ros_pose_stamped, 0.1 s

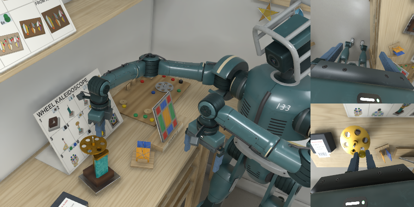R 521 -431 241, 0 0 -100, -86 -51 0, 21. L 415 -31 339, 0 0 -100, 0 -100 0, 110. Base. Camera 1119 415 1145, -58 -55 -60, -72 69 6
right_pose: {position: {x: 0.5209, y: -0.4312, z: 0.2405}, orientation: {x: 0.870, y: -0.493, z: 0.001, w: 0.001}}
right_gripper: {position: 0.0207}
left_pose: {position: {x: 0.4152, y: -0.0311, z: 0.3387}, orientation: {x: -1.000, y: 0.000, z: 0.000, w: 0.000}}
left_gripper: {position: 0.1100}
base: {forward: 0.0000, left: 0.0000, turn_left: 0.000}

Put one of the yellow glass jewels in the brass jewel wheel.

right_pose: {position: {x: 0.5196, y: -0.4289, z: 0.2250}, orientation: {x: 0.870, y: -0.493, z: 0.001, w: 0.001}}
right_gripper: {position: 0.0151}
left_pose: {position: {x: 0.4151, y: -0.0314, z: 0.3389}, orientation: {x: -1.000, y: 0.000, z: 0.000, w: 0.000}}
